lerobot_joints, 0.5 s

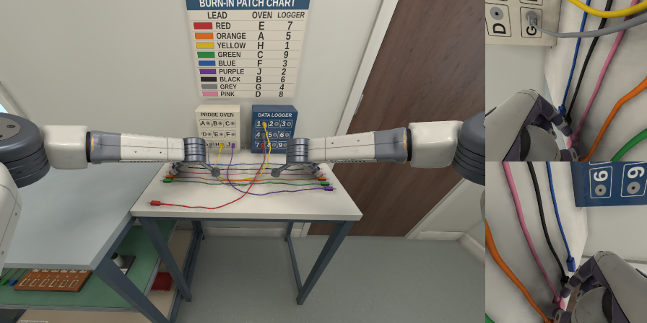R joints 115 32 -126 97 55 -84 56, 631 -289 14, -2 -71 -71, 100 -3 0, 6, tips 15 31 124, 15 61 125, 6 44 74, -10 41 66, -22 39 60. L joints 111 30 -121 95 53 -86 53, 642 267 14, 1 71 -71, -100 1 0, 6, tips 15 -31 125, 15 -61 125, 7 -43 74, -10 -41 66, -21 -39 60. Torso joints 519. Base. Head 0 34. Camera 137 0 399, 83 0 -56, 0 -100 0
{"right_j1.pos": 114.7, "right_j2.pos": 31.7, "right_j3.pos": -126.0, "right_j4.pos": 97.3, "right_j5.pos": 54.7, "right_j6.pos": -84.4, "right_j7.pos": 55.8, "right_grip.pos": 7, "right_thumb_x.pos": 15.2, "right_thumb_y.pos": 31.1, "right_thumb_z.pos": 124.2, "right_index_x.pos": 15.4, "right_index_y.pos": 61.1, "right_index_z.pos": 125.1, "right_middle_x.pos": 6.4, "right_middle_y.pos": 43.7, "right_middle_z.pos": 74.3, "right_ring_x.pos": -10.0, "right_ring_y.pos": 40.6, "right_ring_z.pos": 65.8, "right_little_x.pos": -21.7, "right_little_y.pos": 39.3, "right_little_z.pos": 59.6, "left_j1.pos": 111.3, "left_j2.pos": 30.3, "left_j3.pos": -121.3, "left_j4.pos": 95.3, "left_j5.pos": 52.6, "left_j6.pos": -85.7, "left_j7.pos": 53.2, "left_grip.pos": 6, "left_thumb_x.pos": 14.8, "left_thumb_y.pos": -31.1, "left_thumb_z.pos": 124.7, "left_index_x.pos": 15.5, "left_index_y.pos": -61.1, "left_index_z.pos": 125.0, "left_middle_x.pos": 6.5, "left_middle_y.pos": -43.3, "left_middle_z.pos": 74.0, "left_ring_x.pos": -9.9, "left_ring_y.pos": -40.5, "left_ring_z.pos": 66.2, "left_little_x.pos": -21.0, "left_little_y.pos": -39.4, "left_little_z.pos": 59.5, "t1.pos": 519.4, "forward.pos": 0.0, "left.pos": 0.0, "turn_left.pos": 0.0, "pan.pos": 0.1, "tilt.pos": 34.3}

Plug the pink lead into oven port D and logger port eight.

{"right_j1.pos": 114.5, "right_j2.pos": 31.6, "right_j3.pos": -126.0, "right_j4.pos": 97.1, "right_j5.pos": 54.8, "right_j6.pos": -84.3, "right_j7.pos": 55.6, "right_grip.pos": 0, "right_thumb_x.pos": 15.2, "right_thumb_y.pos": 36.2, "right_thumb_z.pos": 124.2, "right_index_x.pos": 15.9, "right_index_y.pos": 56.9, "right_index_z.pos": 125.3, "right_middle_x.pos": 6.4, "right_middle_y.pos": 43.6, "right_middle_z.pos": 73.4, "right_ring_x.pos": -10.0, "right_ring_y.pos": 40.6, "right_ring_z.pos": 65.9, "right_little_x.pos": -21.6, "right_little_y.pos": 39.3, "right_little_z.pos": 59.7, "left_j1.pos": 111.1, "left_j2.pos": 30.3, "left_j3.pos": -121.3, "left_j4.pos": 95.1, "left_j5.pos": 52.8, "left_j6.pos": -85.5, "left_j7.pos": 53.0, "left_grip.pos": 0, "left_thumb_x.pos": 14.8, "left_thumb_y.pos": -37.2, "left_thumb_z.pos": 124.7, "left_index_x.pos": 16.3, "left_index_y.pos": -54.6, "left_index_z.pos": 125.8, "left_middle_x.pos": 6.5, "left_middle_y.pos": -43.4, "left_middle_z.pos": 74.1, "left_ring_x.pos": -10.0, "left_ring_y.pos": -40.6, "left_ring_z.pos": 66.3, "left_little_x.pos": -21.6, "left_little_y.pos": -39.5, "left_little_z.pos": 59.0, "t1.pos": 519.0, "forward.pos": 0.0, "left.pos": 0.0, "turn_left.pos": 0.0, "pan.pos": -0.1, "tilt.pos": 34.4}
